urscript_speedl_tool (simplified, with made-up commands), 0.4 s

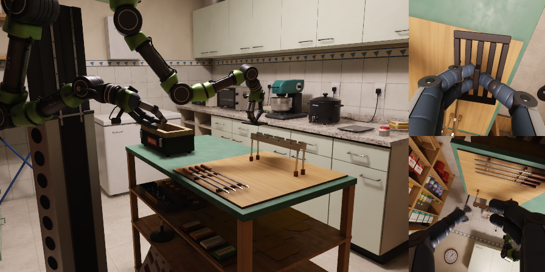R -148 152 981, 75 60 28, -56 34 76, 34, tips 0 -26 146, 12 25 147, -12 25 147. L 249 239 1563, -8 99 -7, 78 10 62, 2, tips 0 9 144, 12 -9 146, -12 -9 146. Base. Camera 440, 0 20 98, 100 2 0

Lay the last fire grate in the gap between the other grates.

right: speedl(in_tool([0.000, 0.001, -0.001, 0.00, 0.00, 0.00]), a=5)
right: rq_move(187)
right: set_thumb([0.000, 0.000, 0.000])
right: set_index([0.000, 0.000, 0.000])
right: set_middle([0.000, 0.000, 0.000])
left: speedl(in_tool([0.212, -0.099, 0.016, 0.01, -0.10, -0.69]), a=5)
left: rq_move(255)
left: set_thumb([0.000, 0.002, 0.003])
left: set_index([0.000, 0.000, 0.000])
left: set_middle([0.000, 0.000, 0.000])
set_base([0.000, 0.000, 0.000])
